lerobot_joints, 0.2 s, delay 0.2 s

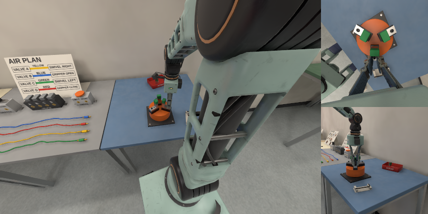R joints 5 3 -8 121 1 57 -79, 383 -80 944, 0 0 -100, 91 -42 0, 14. Torso joints 255. Base. Camera -5 109 1390, 64 -22 -74, -33 -94 0
{"j1.pos": 5.4, "j2.pos": 2.6, "j3.pos": -7.8, "j4.pos": 120.8, "j5.pos": 0.7, "j6.pos": 56.6, "j7.pos": -78.9, "grip.pos": 10, "t1.pos": 255.2, "forward.pos": 0.0, "left.pos": 0.0, "turn_left.pos": 0.0}

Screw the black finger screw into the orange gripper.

{"j1.pos": 5.8, "j2.pos": 2.7, "j3.pos": -7.2, "j4.pos": 120.7, "j5.pos": 0.4, "j6.pos": 56.7, "j7.pos": -95.3, "grip.pos": 10, "t1.pos": 255.2, "forward.pos": 0.0, "left.pos": 0.0, "turn_left.pos": 0.0}
